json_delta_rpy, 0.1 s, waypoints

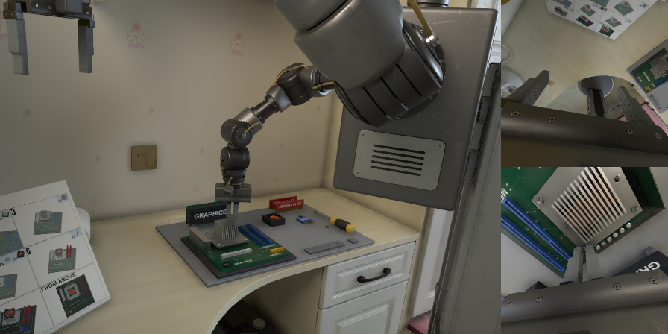R 534 -313 824, -1 0 -100, 87 49 -1, 8. L 556 310 1306, 0 0 -100, 0 -100 0, 110. Base. Camera 9 787 1351, 38 -88 -27, -91 -41 7

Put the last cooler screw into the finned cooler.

{"right": {"position": {"x": 0.0, "y": 0.0, "z": -3.3}, "rotation": {"roll": 0.0, "pitch": -0.1, "yaw": -0.5}, "grip": 0.05}, "left": {"position": {"x": -0.1, "y": 0.2, "z": 0.0}}}
